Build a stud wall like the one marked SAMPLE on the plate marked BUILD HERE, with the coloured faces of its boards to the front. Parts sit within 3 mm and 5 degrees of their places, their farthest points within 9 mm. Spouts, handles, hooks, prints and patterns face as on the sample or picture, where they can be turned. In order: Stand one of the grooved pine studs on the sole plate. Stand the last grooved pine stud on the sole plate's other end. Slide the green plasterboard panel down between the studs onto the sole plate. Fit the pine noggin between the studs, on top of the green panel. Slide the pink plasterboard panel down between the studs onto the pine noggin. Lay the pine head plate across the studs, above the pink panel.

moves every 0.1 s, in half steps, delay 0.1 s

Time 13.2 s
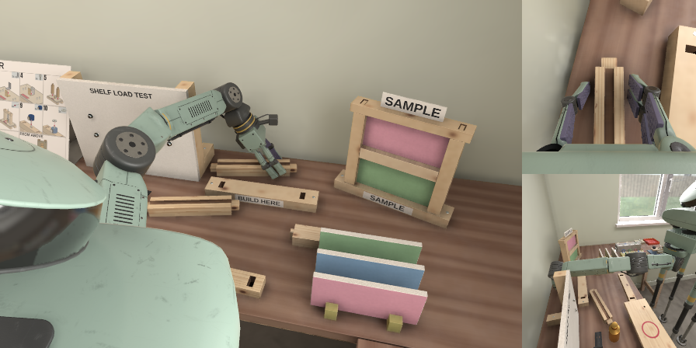C537 R507668482555584498496500400059e433606403

R500500500500500500460
R500500500500500500460
R500500500500500500490
R500500500500500500490
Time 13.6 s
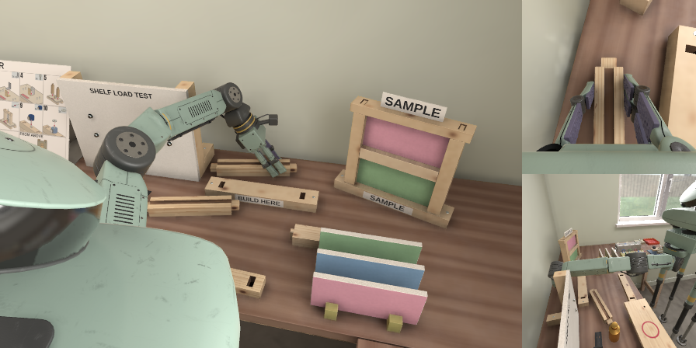C537 R507668482554584498496500400044e433606403

R500500500500500500490
hold
hold
hold
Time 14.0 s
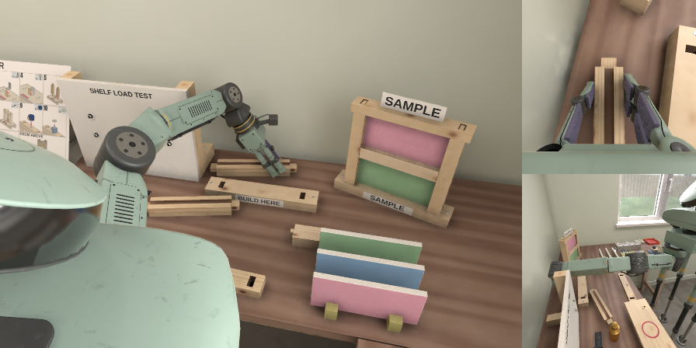C537 R507668482554584498497500400043e433606403

R502486499501500502500
R502472496505500504500
R510458489511500510500e491470489
R521456480515498517500e488464484
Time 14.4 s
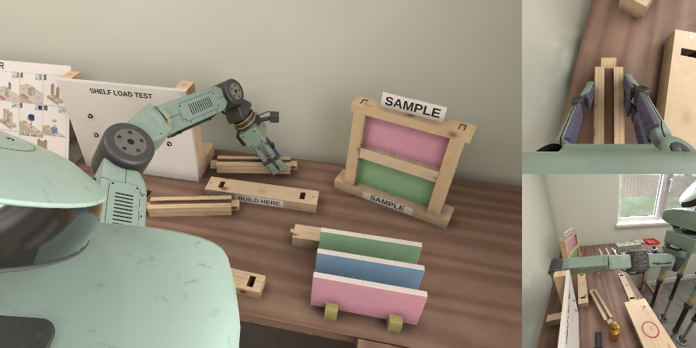C537 R507664482553585500496502400043e433604403

R541458463521498522500e495452480
R557464448524498527500e507446477
R556466442525498529500e518448480
R540468450522500531500e526456482
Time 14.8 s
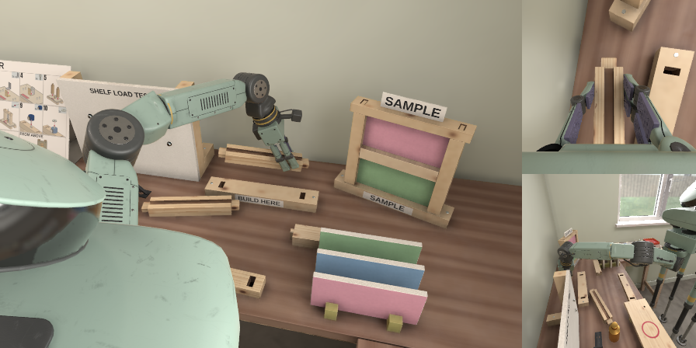C537 R517656473538592515496517402043e432594399

R516468462518500533500e528466485
R493468476515500535500e524478490
R466468490513500537500e514490496
R447468502510498539500e512498500
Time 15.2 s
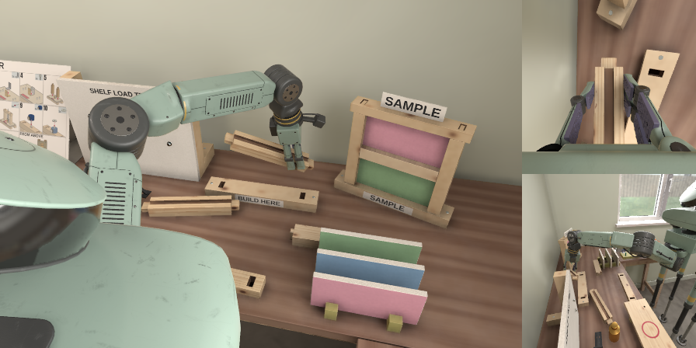C537 R518649466515595527490529405043e437587395

R433468509507498538500e505506504
R425470508504498540500e501512506
R418474508502498541500e500514507
R420478504501498539500e501514509
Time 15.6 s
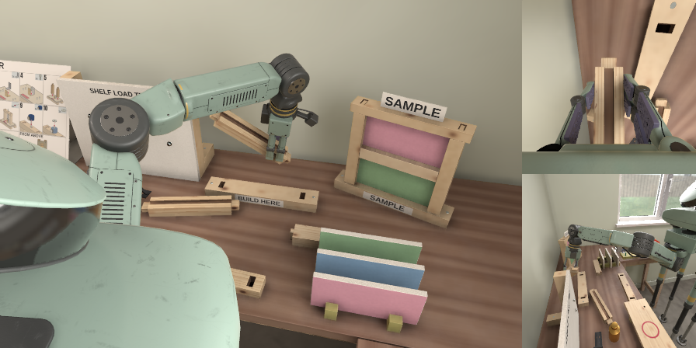C537 R504642467487594532483530406043e437587396

R426486498498496539500e499518510
R428490493496496540500e502520511
R432496485495496541500e506512506
R441502480492496540500
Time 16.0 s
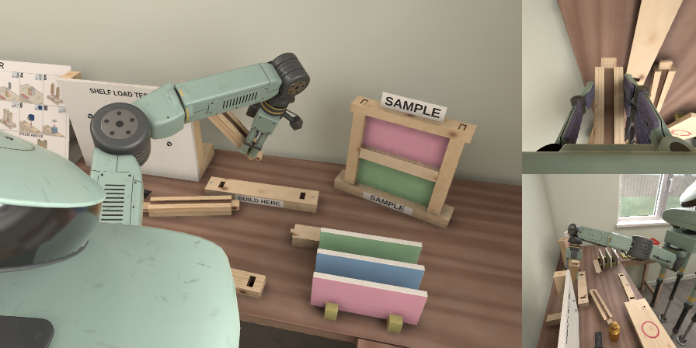C537 R489639467462587531478524406043e437591398

R448508476492496540500
R455514476491496539500
R460522477491496539500
R469528479491494539500
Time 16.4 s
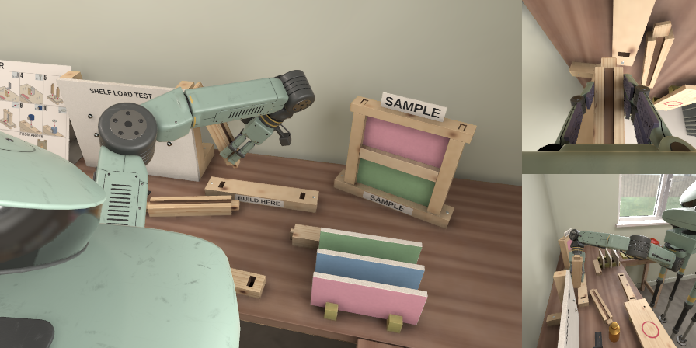C537 R478641462438574525475512404043e440591398

R479532485493496535500e536512508
R485532491495496529500e541506505
R492528495496498521500e534504502
R496522498497498514500e524506501
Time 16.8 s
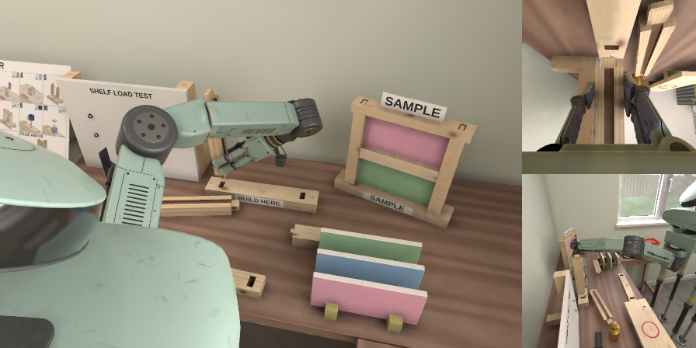C537 R473648459421558520477502403043e447593399

R499512498e513504502
Re504500500
hold
hold
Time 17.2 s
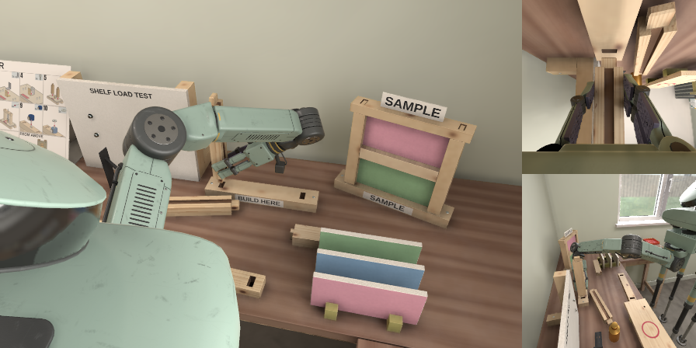C537 R473650459419555519477500403043e450594399

R500508500
R499516498501500502500
R499518498
R500516500
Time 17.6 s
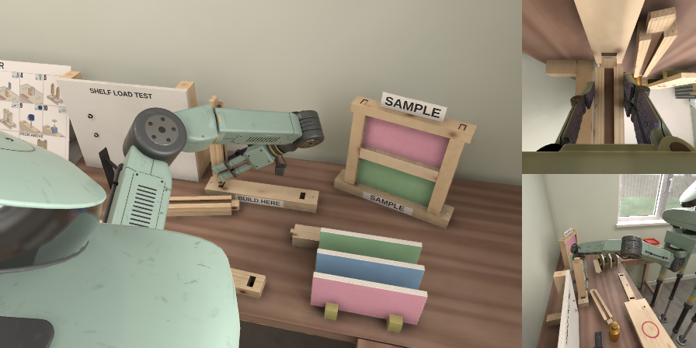C537 R473652459418554519477500403043e450594400

R500516500
R500518500
R502524499
R500536500
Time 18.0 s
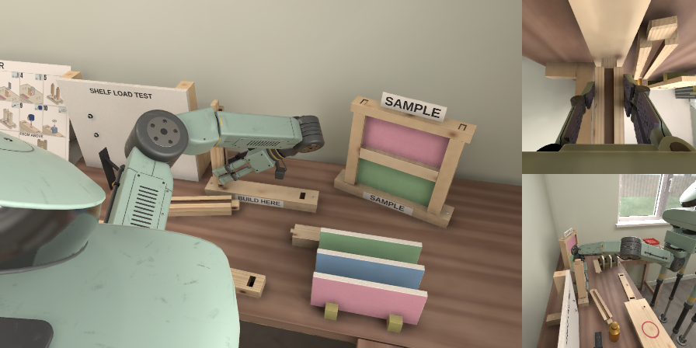C537 R473654459418554520477500403043e450596400

R500546500
R498554501
R498554501
R498550501
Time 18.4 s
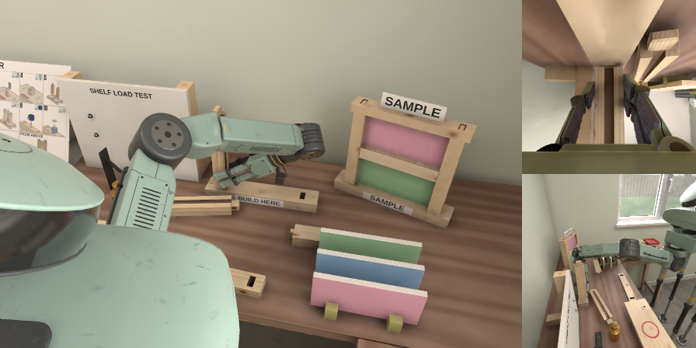C537 R473658459417551520477502403043e452598401

R498542501
hold
R498544501
hold
R498540501
R498528501
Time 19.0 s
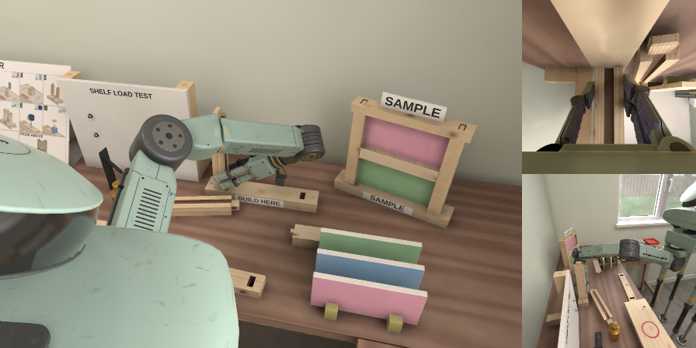C537 R473658459416551520477501403043e452599402

R497514502
R497506502
R497502502496500493523
R498500501
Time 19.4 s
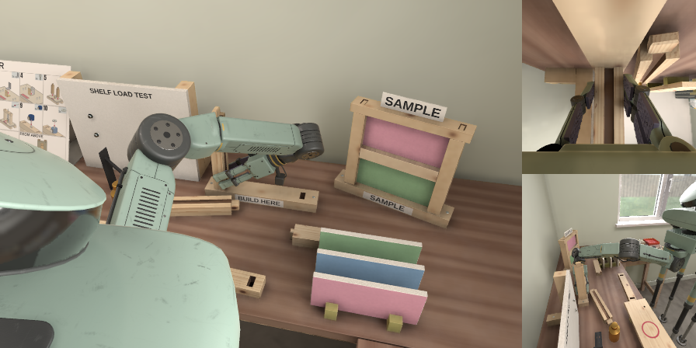C537 R473658459418553520477500403043e451598401

hold
hold
hold
hold
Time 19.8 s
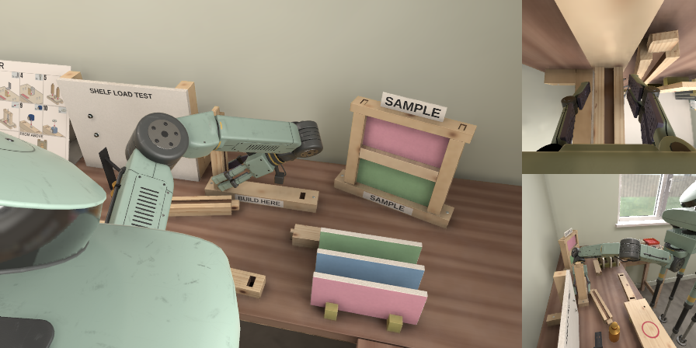C537 R473658459418554519477500403066e450598401

hold
hold
R511494498501500497500
R520488495500500493500
R525486491501500486500
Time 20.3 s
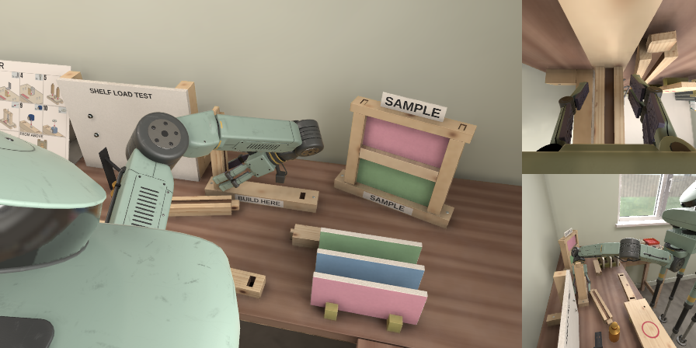C537 R474657459419556519477500403066e450597401

R523488491502500477500
R520490487503500470500
R518492484501502464500
R515494479502502461500
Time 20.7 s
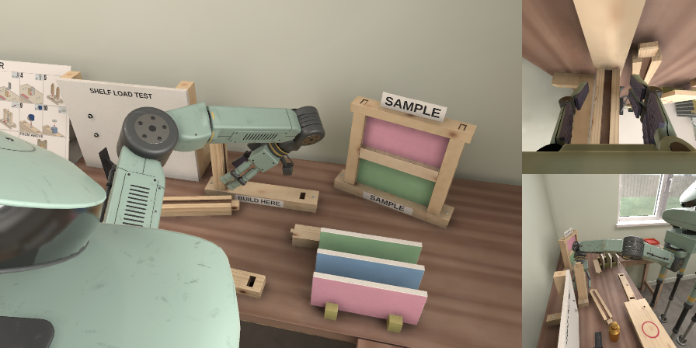C537 R479655456430569520478506403066e447594400

R513498471504500460500
R508502460505500462500e421492486
R505502450505500462500e408510488
R496504439506502464500e394530488
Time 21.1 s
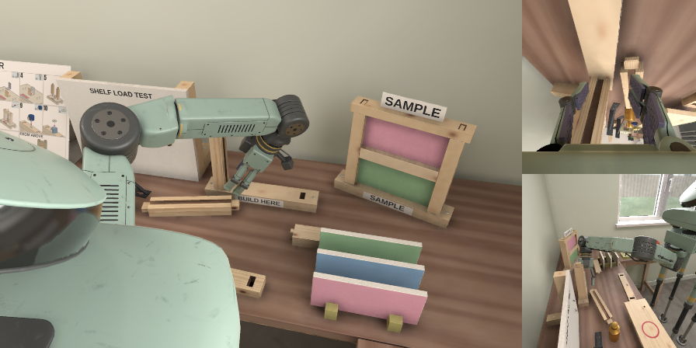C537 R481654449452585523479515403066e432590396

R487504433505502462500e387536480
R473504434505500462500
R463500443503500463500
R449496459500500462500
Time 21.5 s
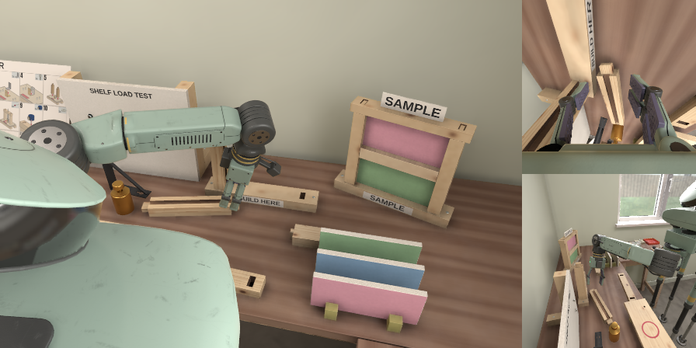C537 R478655436477593528484525404066e409595391

R439492474497500462500
R431488491496500463500
R426486501493500462500
R425484511491500463500
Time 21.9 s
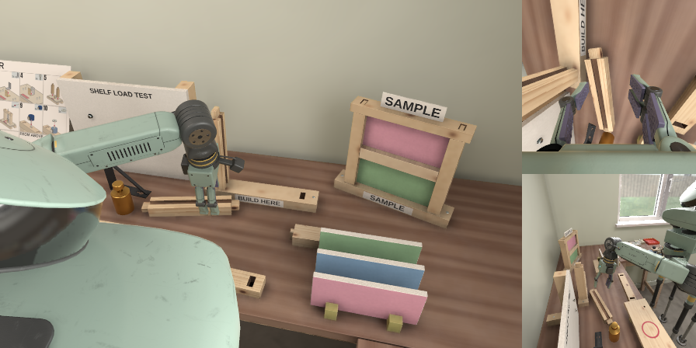C537 R465652431504596527491527404066e384604377

R425484520490500464500e438556437
R430488527486500466500
R435490531483500466500
R446496531482500467500
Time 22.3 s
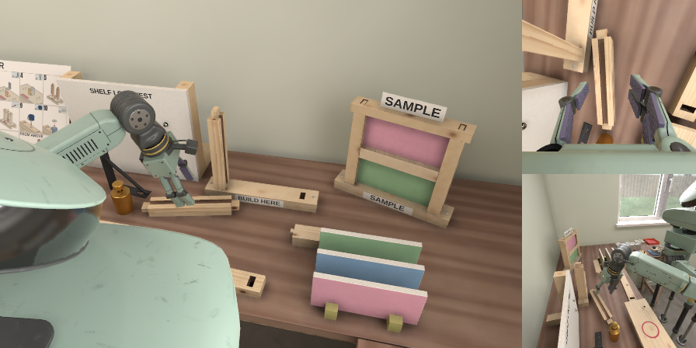C537 R450649435529594519498520402066e370616364

R454500528483500468500
R467506523485500467500
R480510517485500467500
R489512509487500471500
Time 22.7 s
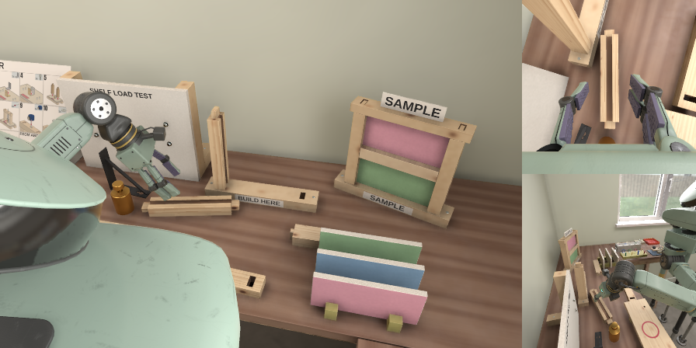C537 R441649440549586509501510400066e368629363

R494514506489500474500
R497518502493500481500
R498518501495500489500
R500510500
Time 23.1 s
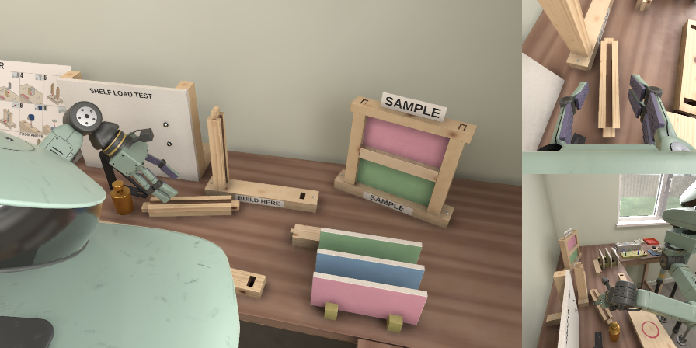C537 R440653442566575502501501400066e368638363

R500504500499500498500
hold
hold
R507512500
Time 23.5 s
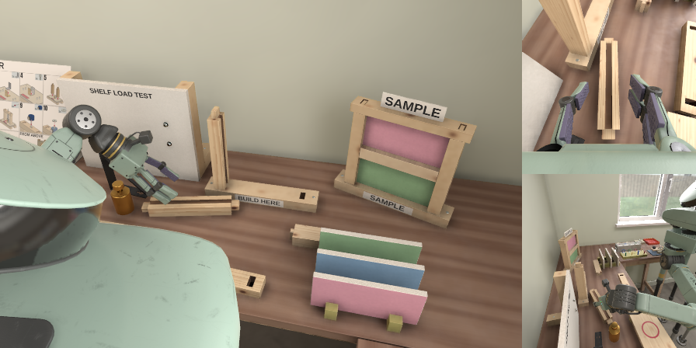C537 R440654442567574501501500400066e368640363

R513528502501500497500
R517546501500500496500
R516556499500500496489
R513552499
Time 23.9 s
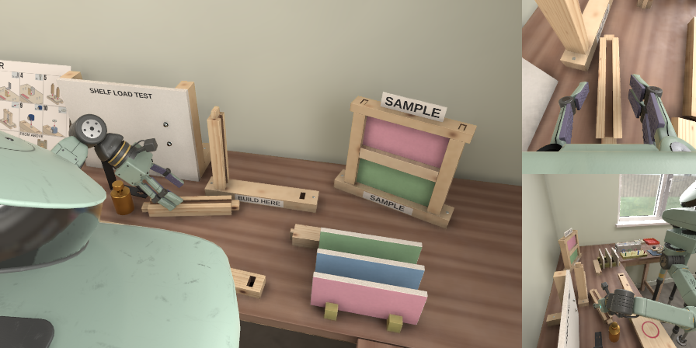C537 R442661442568573501501500400066e368644362

R506538499501500497500
R502520499
R500508500
hold
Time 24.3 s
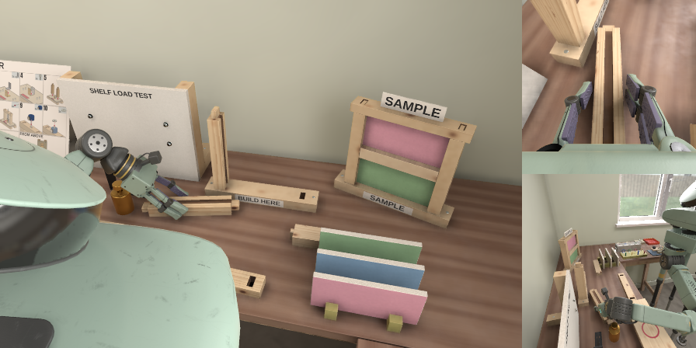C537 R444667442570572501501500400055e369650361

R500500500500500500460
R500500500500500500460
R500500500500500500460
R500500500500500500460
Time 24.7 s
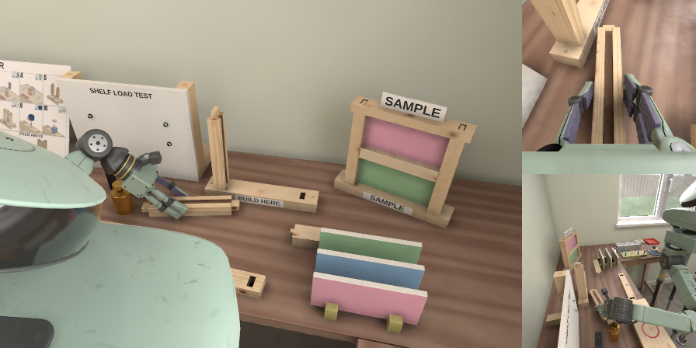C537 R444668442570572501501500400045e369650361

R500500500500500500490
R500500500500500500490
R500500500500500500490
hold
